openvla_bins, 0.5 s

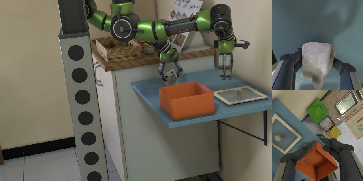R 345 -60 1583, 10 95 29, -42 31 -86, 24, tips 0 -21 145, 12 20 146, -12 20 146. L 169 -56 2049, 10 95 29, 99 -12 4, 25, tips 0 21 144, 12 -22 146, -12 -20 146. Base. Camera 611, -10 -95 -30

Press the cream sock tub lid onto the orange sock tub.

128 128 128 128 128 128 49 128 128 128 128 128 128 128 128 128 124 70 66 128 123 126 52 128 128 128 128 128 128 128 128 128 128 128 128
